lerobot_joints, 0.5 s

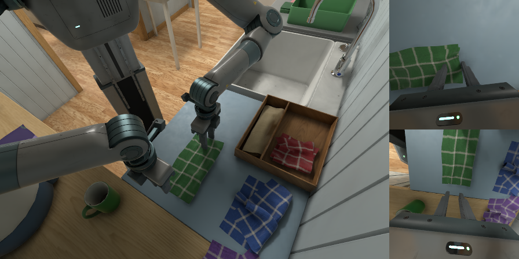R joints 77 28 -100 105 -106 77 -33, 546 -96 121, 0 1 -100, 92 39 0, 30. L joints 47 36 -83 115 51 -85 103, 445 139 13, 1 -3 -100, -43 90 -3, 46. Torso joints 880. Base. Camera 802 -78 669, -54 25 -81, 55 83 -11
{"right_j1.pos": 77.0, "right_j2.pos": 28.2, "right_j3.pos": -99.9, "right_j4.pos": 105.0, "right_j5.pos": -105.6, "right_j6.pos": 77.3, "right_j7.pos": -33.2, "right_grip.pos": 23, "left_j1.pos": 47.3, "left_j2.pos": 36.3, "left_j3.pos": -83.1, "left_j4.pos": 114.9, "left_j5.pos": 50.6, "left_j6.pos": -85.5, "left_j7.pos": 103.2, "left_grip.pos": 36, "t1.pos": 880.1, "forward.pos": 0.0, "left.pos": 0.0, "turn_left.pos": 0.0}

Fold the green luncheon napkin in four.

{"right_j1.pos": 77.0, "right_j2.pos": 28.2, "right_j3.pos": -99.9, "right_j4.pos": 104.9, "right_j5.pos": -105.5, "right_j6.pos": 77.3, "right_j7.pos": -33.3, "right_grip.pos": 23, "left_j1.pos": 47.2, "left_j2.pos": 35.4, "left_j3.pos": -83.1, "left_j4.pos": 113.8, "left_j5.pos": 50.5, "left_j6.pos": -85.5, "left_j7.pos": 103.1, "left_grip.pos": 30, "t1.pos": 879.6, "forward.pos": 0.0, "left.pos": 0.0, "turn_left.pos": 0.0}
